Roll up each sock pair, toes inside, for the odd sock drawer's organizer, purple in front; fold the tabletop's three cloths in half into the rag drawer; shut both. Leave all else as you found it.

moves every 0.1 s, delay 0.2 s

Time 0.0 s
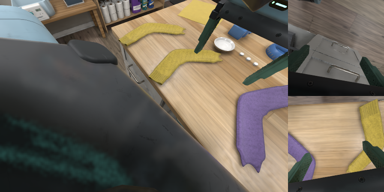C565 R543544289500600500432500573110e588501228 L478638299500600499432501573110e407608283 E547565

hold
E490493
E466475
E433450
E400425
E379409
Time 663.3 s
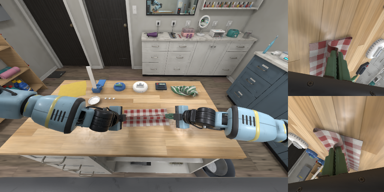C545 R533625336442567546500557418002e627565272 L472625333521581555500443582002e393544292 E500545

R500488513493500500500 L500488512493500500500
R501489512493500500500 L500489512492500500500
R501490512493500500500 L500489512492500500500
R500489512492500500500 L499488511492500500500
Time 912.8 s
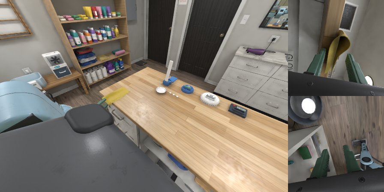C542 R610645181500600500433500426031e617517159 L433630380565476572484403482043e390569320 E542542

L500495500496500504500
L501496502495500504494
L503497503494500505500
L504498504494500506495
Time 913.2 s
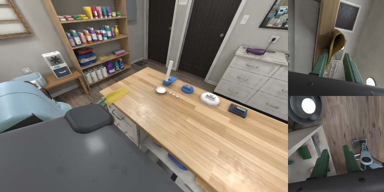C542 R610645181500600500433500426031e617517159 L433628380565481573487402486033e389564320 E542542

L504500504494500505500
L503502503495500504490
L502503502
L501503501499500501497
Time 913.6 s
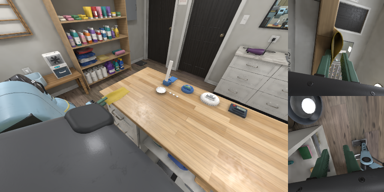C542 R610645181500600500433500426031e617517159 L434628382566494575495400496015e387557321 E542542

L500503500
L500503500500500500492
L501504500
L501504500
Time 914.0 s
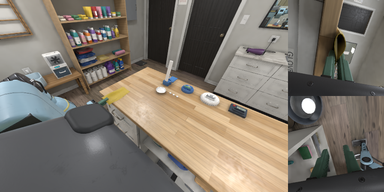C542 R610645181500600500433500426031e617517159 L435629382566496575497400497003e387557321 E542542

hold
hold
hold
hold
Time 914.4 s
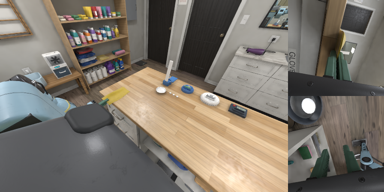C542 R610645181500600500433500426031e617517159 L435630382566496575497400497003e388558321 E542542

hold
L501499501498500502500
L501498502495500505500
L503496503491500508500
L504495504488500511500
L505494504487501512500
